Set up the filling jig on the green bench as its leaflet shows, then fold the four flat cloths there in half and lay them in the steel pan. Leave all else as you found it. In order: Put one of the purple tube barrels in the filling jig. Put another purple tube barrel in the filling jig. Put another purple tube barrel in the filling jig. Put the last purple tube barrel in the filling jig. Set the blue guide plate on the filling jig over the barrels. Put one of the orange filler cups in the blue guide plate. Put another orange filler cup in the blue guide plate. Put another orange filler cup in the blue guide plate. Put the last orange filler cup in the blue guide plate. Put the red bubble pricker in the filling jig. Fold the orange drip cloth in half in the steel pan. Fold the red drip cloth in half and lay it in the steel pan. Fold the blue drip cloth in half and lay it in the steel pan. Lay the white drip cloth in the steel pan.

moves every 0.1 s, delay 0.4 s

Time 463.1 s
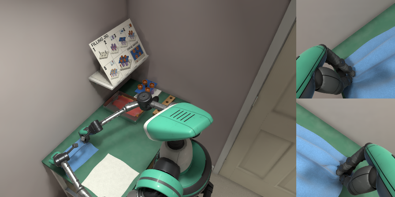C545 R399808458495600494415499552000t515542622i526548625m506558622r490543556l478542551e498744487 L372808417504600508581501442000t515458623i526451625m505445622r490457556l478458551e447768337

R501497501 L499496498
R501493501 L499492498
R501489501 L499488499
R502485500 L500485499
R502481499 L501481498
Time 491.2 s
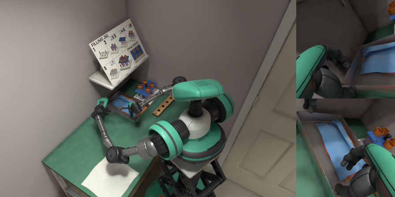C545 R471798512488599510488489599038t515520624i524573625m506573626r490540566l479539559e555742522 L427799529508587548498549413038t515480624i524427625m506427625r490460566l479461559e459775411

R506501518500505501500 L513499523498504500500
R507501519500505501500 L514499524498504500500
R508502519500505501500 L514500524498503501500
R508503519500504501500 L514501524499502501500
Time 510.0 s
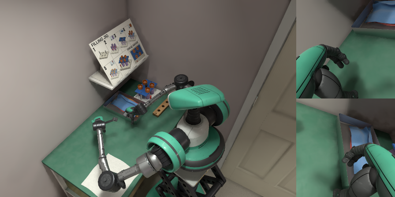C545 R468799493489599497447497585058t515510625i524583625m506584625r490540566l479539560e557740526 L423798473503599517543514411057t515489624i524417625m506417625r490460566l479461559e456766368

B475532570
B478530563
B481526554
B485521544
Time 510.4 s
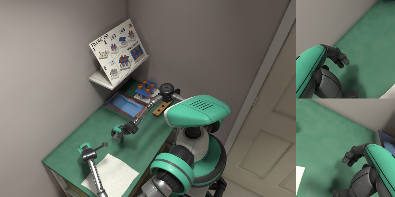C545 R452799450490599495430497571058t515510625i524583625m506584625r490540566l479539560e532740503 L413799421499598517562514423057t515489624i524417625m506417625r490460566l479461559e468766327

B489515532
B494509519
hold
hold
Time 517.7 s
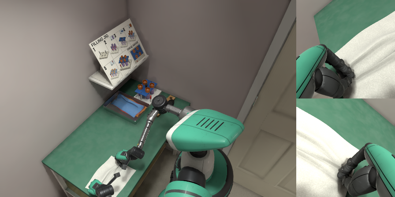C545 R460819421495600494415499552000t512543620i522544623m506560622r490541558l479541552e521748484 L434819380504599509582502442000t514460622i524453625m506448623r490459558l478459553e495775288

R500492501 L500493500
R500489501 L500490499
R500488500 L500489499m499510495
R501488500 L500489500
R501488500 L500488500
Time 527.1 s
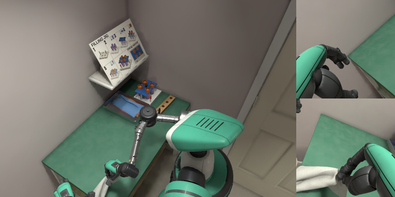C545 R450782386477597496434487574000t512545620i522544623m505560622r490543556l478542551e502736449 L402782364482592536557539428056t515489625i524417625m506417626r490460566l479461560e492766284

R508503527500496498500 L509499506495497496500
R508503527500496498500 L509498506496496496500
R508504527500496498500 L510499507496496496500
R508505526500496498500 L510499507495495496500
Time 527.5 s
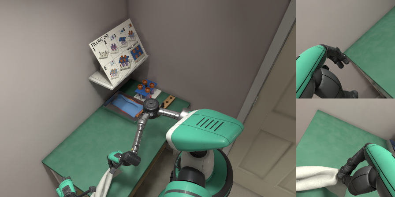C545 R453782398481598494430491571000t512545620i522544623m505560622r490543556l478542551e506734462 L406781366487595530560531426058t515489624i524416625m506417626r490460566l479461560e490764285

R508505526500496498500 L510500507495495496500e496495501
R508505527500496499500e521498524 L509499506496495496500
R508504527500496499500e523497524 L509499506496495496500
R507503526500496498500e523499522 L509499507496496497500
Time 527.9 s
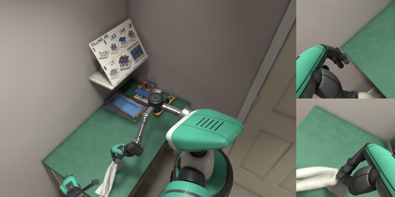C545 R457783410484598493426493566000t512545620i522544623m505560622r490543556l478542551e513735475 L410780369492597523566522428058t515489624i524416625m506417626r490460566l479461560e489762285

R507504524500497498500e521501518 L509500506496496497500
R506504520500497499500e519501515 L507500505497496497500
R505503516e516500512 L506499503497497497500
R504502511499499499500 L505499502498498498500
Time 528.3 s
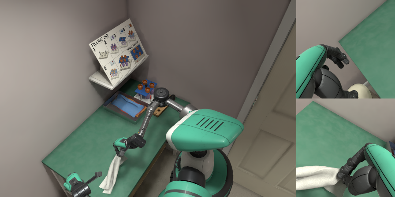C545 R460785422486599492421494562000t512545620i522544623m505560622r490543556l478542551e522735486 L414780371496599516573514433058t515489624i524416625m506417626r490460566l479461560e487761286

R502501507499499499500 L503499502499499499500
R501500503500499500500
hold
hold
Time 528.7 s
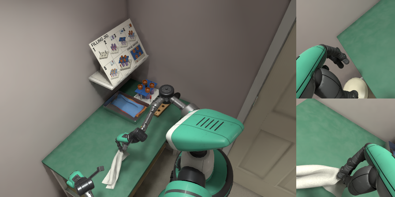C545 R462787430488599491419496559000t512545620i522544623m505560622r490543556l478542551e530735493 L417780373500599512577507436058t515489624i524416625m506417626r490460566l479461560e485760288

hold
hold
R500500500
R500501501 L501502502
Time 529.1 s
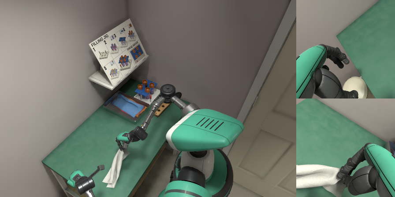C545 R463787431489599491418496558000t512545620i522544623m505560622r490543556l478542551e532735495 L417780373500599511577507437058t515489624i524416625m506417626r490460566l479461560e485760289

R501503502 L502504504
R502506503500499499500 L505507506501500501500
R502509504500499498500 L506510508
R503511504500499498500 L508513510501500502500
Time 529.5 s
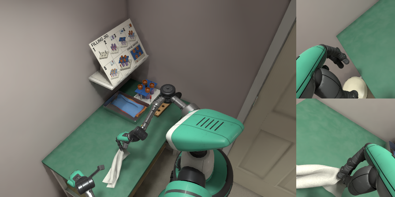C545 R463788431489599491419496558000t512545620i522544623m505560622r490543556l478542551e532735494 L417780373500599511577507437058t515489624i524416625m506417626r490460566l479461560e485760289

R504512504499499498500 L509514512
R507514503499499497500 L509514513501499502500
R510515502499499496500 L509514514501499502500
R513516500499499496500 L509514513501499502500
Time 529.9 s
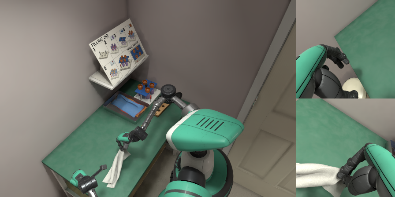C545 R463791433491599491418498557000t512545620i522544623m505560622r490543556l478542551e533736495 L419784377499599512577508437058t515489624i524416625m506417626r490460566l479461560e485762289

R515515499499499496500e504503502 L509513513501499502500
R515515498499500496500e503502502 L509513512501499502500
R515516497499500496500 L509513512501500502500
R516515496499499496500 L508512512501500503500
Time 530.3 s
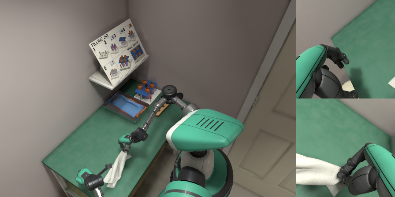C545 R467797434496599489417503556000t512545620i522544623m505560622r490543556l478542551e535738496 L423790383496599513577511438058t515489624i524416625m506417626r490460566l479461560e486765290

R517514495499499496500 L508512511501499503500
R516513494499500496500 L508512510501499502500
R516513494498500496500 L507511510501499502500
R514512494498500497500 L506511508501499502500
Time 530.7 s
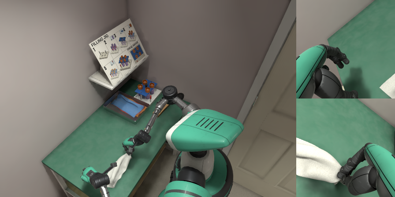C545 R474804433502599488417508555000t512545620i522544623m505560622r490543556l478542551e537740497 L426796388493599515577515438058t515489624i524416625m506417626r490460566l479461560e487769292

R512510495499500497500 L505508507501499502500
R509507496 L504506505
R506504498500500499500 L502504503500500501500
L501502502
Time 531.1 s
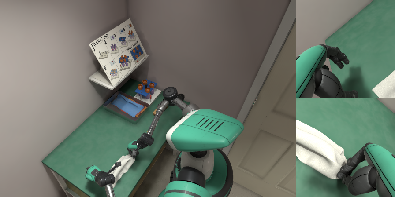C545 R481810430508599486417514554000t512545620i522544623m505560622r490543556l478542551e538743498 L429801393489598516578518440058t515489624i524416625m506417626r490460566l479461560e489773294

hold
R500500500
hold
Rt506515494
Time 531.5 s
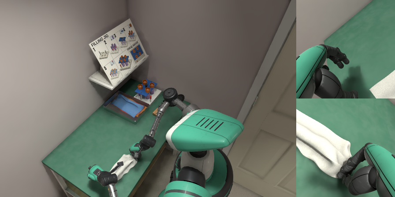C545 R485813429510598485418517554000t512545620i522544623m505560622r490543556l478542551e539745497 L430804395487598516578520440058t515489624i524416625m506417626r490460566l479461560e490775295

R500499500500500501500t505510496i498494497m500499499r500500501l500500501
R499499500501500502500t504493502i503513503m501507501r500499504l500500503
R499499500502500503500t503475504i503529503m501516502r500498508l501498506
R500498500503500504500t503470505i504530502m501518503r500499505l501498507
R500498500502500503500t501477502i500519500m500512502
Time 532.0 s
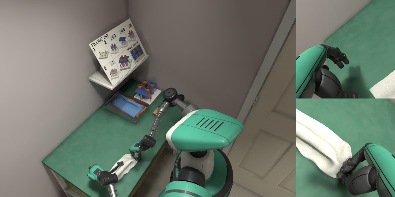C545 R485813429510598485418517554000t512545620i522544623m505560622r490543556l478542551e539745497 L430804395487598516578520440058t515489624i524416625m506417626r490460566l479461560e490775296

Rt500489500i499511499r500500502l500499503
hold
Rr500500502
Rr500500502
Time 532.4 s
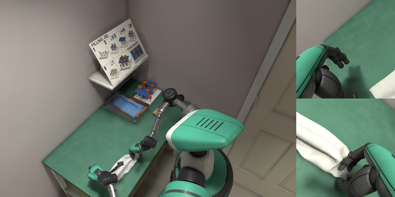C545 R484812429506599488417512555030t515526624i525568627m506574624r490541563l479540557e538745497 L430804395487598516578520440058t515489624i524416625m506417626r490460566l479461560e490775295

hold
hold
hold
R500496501501500501500t500497500i500504500m500504500e499495500
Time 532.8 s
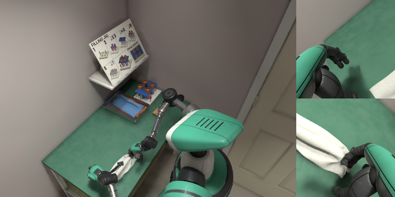C545 R484812429505599488417510555049t515515624i524579626m506579625r490541564l478539560e538746497 L430804395487598516578520440058t515489624i524416625m506417626r490460566l479461560e490775295

R499492501502500502500t500495500i500505500m500505500
R497487500502500503500t500496500
R495483501503499504500
R491484503503499505500
R487488505503499505500
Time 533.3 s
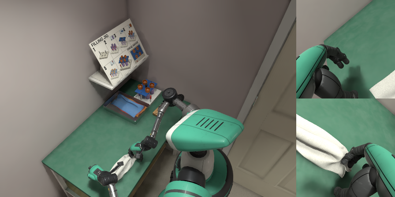C545 R484811430504599489417509555052t515513624i524581626m506581625r490541566l478539560e538745497 L430804395487598516578520440058t515489624i524416625m506417626r490460566l479461560e490775295

R483492506504498506500
R480494507504498506500
R479496508504498506500e497495499
R480496508503498506500
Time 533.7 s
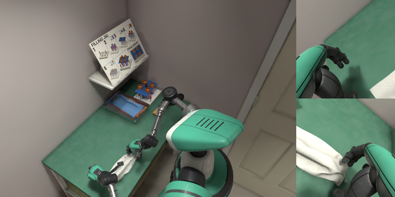C545 R480805430497600493416502554058t515511624i524584626m506583625r490541566l478539560e537742497 L430804395487598516578520440058t515489624i524416625m506417626r490460566l479461560e490775295

R480496507503498506500
R481497507503498505500
R486498505503498504500
R491498504502499503500
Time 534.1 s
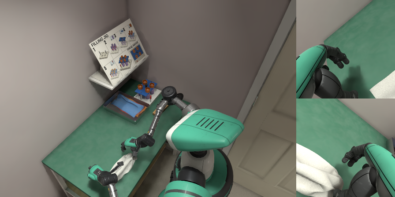C545 R471803434489599499415491551058t515511624i524584626m506583625r490541566l478539560e536741497 L430804395487598516578520440058t515489624i524416625m506417626r490460566l479461560e490775295

hold
R499499501
hold
hold
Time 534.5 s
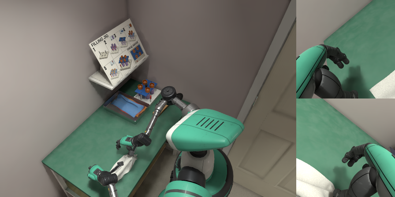C545 R464801436482598503414483548058t515511624i524584626m506583625r490541566l478539560e535740496 L430804395487598516578520440058t515489624i524416625m506417626r490460566l479461560e490775296

R500500499 L500499499
R501500498 L501499497 B501500499
R502500496500499500500 L503500495500499500500 B503499498
R503500493 L504500493 B505498496
R504500491500499500500 L505500491500499500500 B507497494
R504500489500499500500 L506500488500498500500 B509497493
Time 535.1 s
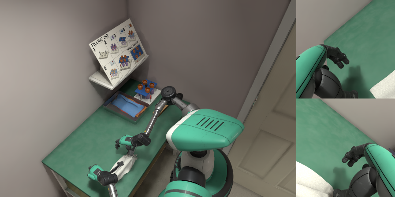C545 R463801437482598503414483548058t515511624i524584626m506583625r490541566l478539560e535741496 L430804395487598516578520440058t515489624i524416625m506417626r490460566l479461560e490775295

R505500487500498500500e492499495 L508500485500498500500 B511497492
R506500485500498500500 L509501482500498500500 B512496491
R507499484500498500500 L509500481500498500500 B513495490
R508499484500498500500 L510500481500498500500 B514495489
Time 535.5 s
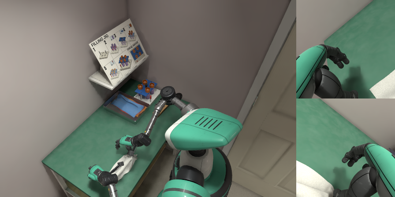C545 R464801436481598503414483548058t515511624i524584626m506583625r490541566l478539560e534741497 L431804395487598516578520440058t515489624i524416625m506417626r490460566l479461560e489774295

R508500483500497500500 L511500481500498499500 B515495488
R507500482500497500500 L511500480500498499500 B515495488
R507500482500498500500 L511500479500498500500 B514495489
R507500483500498500500 L510500480500497500500 B514495489
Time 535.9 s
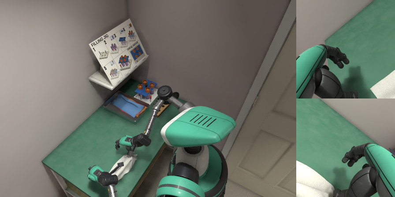C545 R463801436481598503414482548058t515511624i524584626m506583625r490541566l478539560e529741499 L430804394486598516578521441058t515489624i524416625m506417626r490460566l479461560e486772292

R508499483500498500500e490500493 L511500482 B513495489
R507499486500498500500e490499493 L509499484500498500500 B512496490
R506500487 L508500485 B511497492
R505500489500499500500 L507500486499499499500 B510497493
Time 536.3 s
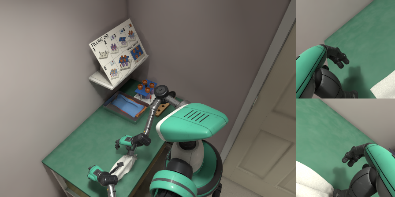C545 R463801436481598503414482548058t515511624i524584626m506583625r490541566l478539560e524743501 L430804394487598517578521441058t515489624i524416625m506417626r490460566l479461560e483767290

R503499490500499500500 L505500489 B508497494
R503500494500499500500 L504500493500499500500 B505498496
R503500497 L503499496 B503499497
R502499498
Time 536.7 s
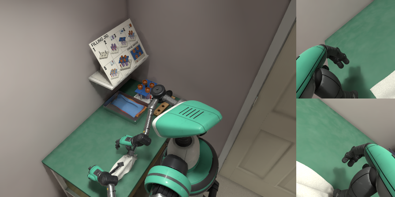C545 R463801436481598503414482548058t515511624i524584626m506583625r490541566l478539560e519744503 L430804394486598517578521441058t515489624i524416625m506417626r490460566l479461560e479760289

hold
hold
hold
hold
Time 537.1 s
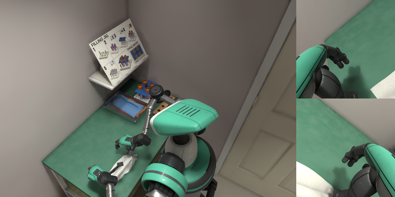C545 R463801437481598503414482548058t515511624i524584626m506583625r490541566l478539560e517744504 L430804395487598516578520440058t515489624i524416625m506417626r490460566l479461560e477755289

R498502501500499500500 L502501503500501500500
R495505501499498500500 L503503506500503499500
R491509502499496499500 L504507511499506498500
R488512502499495499500 L506509514499508497500
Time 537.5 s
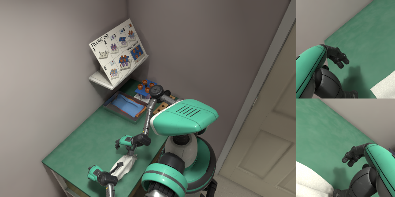C545 R463801436481598503414482548058t515511624i524584626m506583625r490541566l478539560e517744504 L430804394487598517578520440058t515489624i524416625m506417626r490460566l479461560e477755289

R487514502498495499500 L507509516499508497500
R487514502498495499500 L507510515499508497500
R489514502498495499500 L507511513500507497500
R492515502499496499500 L506513510500506498500
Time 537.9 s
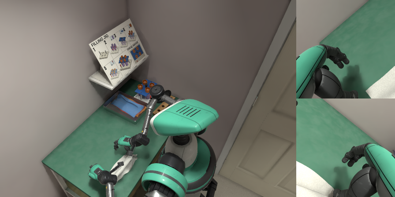C545 R460804437482598501412483545058t515511624i524584626m506583625r490541566l478539560e518745504 L432806398490598516574518435058t515489624i524416625m506417626r490460566l479461560e476758291

R496517501e500504499 L504516505
R500518499e498506498 L503517501
R501515499e499506498 L501514499
R501510499 L501510500
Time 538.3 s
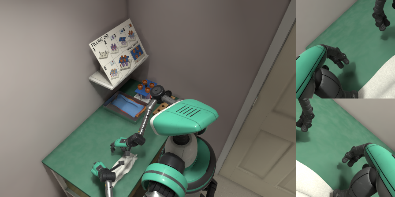C545 R455811437484599498409486539058t515511624i524584626m506583625r490541566l478539560e519747505 L435811404496599516567514427058t515489624i524416625m506417626r490460566l479461560e474764295

R500503500 L500504500
Rt501500500
Lt501500500
L500504500
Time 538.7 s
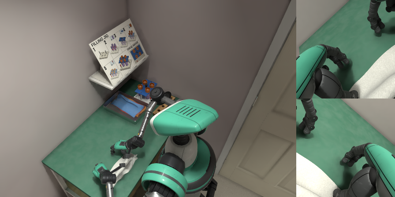C545 R454818437484599497408486538058t514510624i524584626m506583625r490541566l478539560e519749504 L436817405497599516566514426058t515490624i524416625m506417626r490460566l479461560e475767297

Rt501499501 L500504500t501500500
R498502502t501499501 L498504501
R495502503 L495504503
R491503506500500501500t501499500 L491504505t502500500
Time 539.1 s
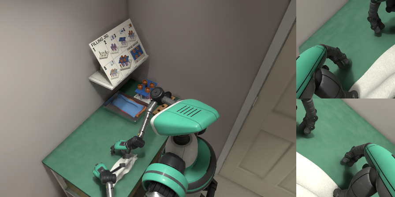C545 R455818437484599497408487538058t514511624i524584626m506583625r490541566l478539560e519749504 L436818405497599516566514426058t514490624i524416625m506417626r490460566l479461560e475767297

R487503509 L487504507t501498501
R484503512t501505500 L483504509t500495501
R481503513t500509500 L481503511t499491501
R480503514t499512500e498496500 L480504511t498487500
R480503514t499514500 L480504511t497486500
